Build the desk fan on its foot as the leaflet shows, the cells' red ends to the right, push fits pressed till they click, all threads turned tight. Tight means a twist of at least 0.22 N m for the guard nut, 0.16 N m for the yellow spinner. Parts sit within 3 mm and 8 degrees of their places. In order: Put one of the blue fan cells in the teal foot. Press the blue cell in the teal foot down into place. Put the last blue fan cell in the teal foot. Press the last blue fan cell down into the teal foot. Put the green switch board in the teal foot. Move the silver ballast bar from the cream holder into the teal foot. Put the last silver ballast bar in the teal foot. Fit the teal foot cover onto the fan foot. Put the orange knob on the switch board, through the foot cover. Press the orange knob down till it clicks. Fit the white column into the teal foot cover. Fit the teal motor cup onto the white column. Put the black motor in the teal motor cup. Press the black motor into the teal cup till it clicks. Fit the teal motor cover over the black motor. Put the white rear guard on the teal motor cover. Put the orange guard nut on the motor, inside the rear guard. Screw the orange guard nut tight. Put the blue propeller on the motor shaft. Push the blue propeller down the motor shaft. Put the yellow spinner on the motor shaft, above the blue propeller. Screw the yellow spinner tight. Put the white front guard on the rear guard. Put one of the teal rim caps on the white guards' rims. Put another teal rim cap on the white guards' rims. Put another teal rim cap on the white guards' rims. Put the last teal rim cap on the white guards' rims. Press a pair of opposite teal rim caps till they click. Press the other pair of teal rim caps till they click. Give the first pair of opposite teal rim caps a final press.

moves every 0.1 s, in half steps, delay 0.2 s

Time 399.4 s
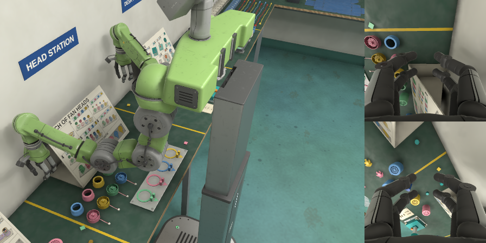C540 R431741619500600500443500582031t519477647i518524647m482523646r482477646e484706570 L369759468500600500409500541031t518523646i518477647m482477647r482523646e442716450

R496542491e499524494
R492568488e503528486
R489586484
R488594477500498500500
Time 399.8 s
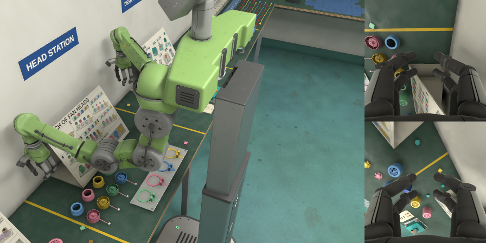C540 R430747618500600500443500582031t519477647i518524647m482523646r482477646e485709569 L369759467500600500409500541031t518523646i518477647m482477647r482523646e442716450

R488594477500496502500
R495596487502496502500
R499600494502496500500
R501596496500494500500
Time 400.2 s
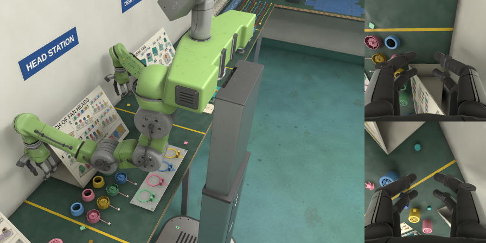C540 R427769614500600499442501581031t519477647i518524647m482523646r482477646e486718566 L369759468500600500409500541031t518523646i518477647m482477647r482523646e442716450

R502582498
R502564498502498502500
R502546498
R502524498 L502498498
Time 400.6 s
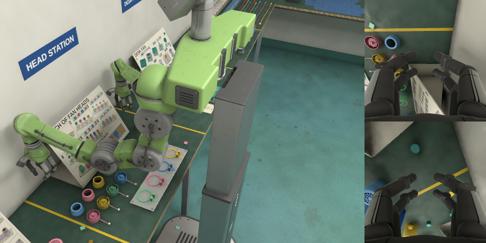C540 R427789614501600499439501580031t519477647i518524647m482523646r482477646e486722565 L369759468500600500409500541031t518523646i518477647m482477647r482523646e442716450

hold
hold
hold
R492504478
